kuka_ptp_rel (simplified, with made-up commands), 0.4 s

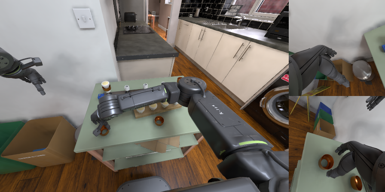R joints 84 8 -91 109 55 -66 53, 397 154 63, 0 -1 -100, 58 82 0, 62, tips 13 2 105, 20 76 106, 5 76 105, -8 34 55, -18 33 50. L joints 143 66 -132 106 77 -75 66, 527 381 221, 0 0 -100, -88 -48 0, 81, tips 13 10 103, 18 -89 104, 3 -90 105, -11 -90 102, -24 -88 86. Torso joints 597. Base. Head -9 44. Camera 134 -10 490, 70 -11 -70, -15 -99 0

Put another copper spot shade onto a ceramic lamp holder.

R: PTP_REL {A1 -0.94, A2 -0.47, A3 -0.57, A4 -0.39, A5 -1.22, A6 0.21, A7 0.35}
R: GRIP(61.8)
